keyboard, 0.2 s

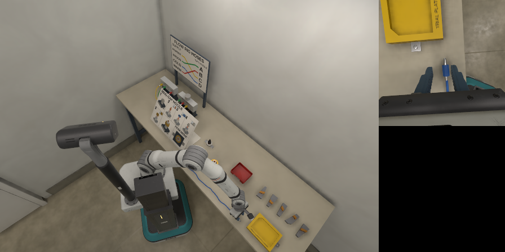R 316 1299 245, 21 95 -23, -75 0 -66, 35. Base. Camera 2195, 1 82 57, 100 -1 0

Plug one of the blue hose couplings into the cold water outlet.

> a8 f11 s1 q1
